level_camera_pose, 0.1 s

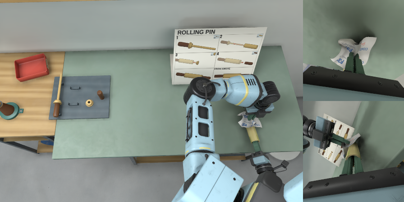R 485 1056 225, -8 18 98, 61 79 -10, 7. L 479 1042 330, 3 98 -20, 100 -1 8, 3. Base. Camera 1097, 0 93 37, 100 0 0
R621764306492518598561579490007 L620761332503598480600499508003 B500500500

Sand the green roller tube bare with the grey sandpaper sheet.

R621764306492519598563577490022 L620761326502598481600499508006
